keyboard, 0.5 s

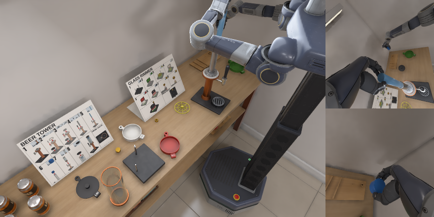R 445 897 1598, 0 100 0, -39 0 92, 36, tips 15 20 124, 25 71 125, 6 72 125, -11 43 56, -22 42 51. L 316 529 1128, 0 100 0, -13 0 -99, 22, tips 17 -27 124, 24 -64 125, 6 -63 125, -10 -43 56, -22 -42 51. Base. Camera 1196, 0 76 65, 100 0 0

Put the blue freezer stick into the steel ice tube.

R> x15 L> f79 x15 thumb -2 0 0
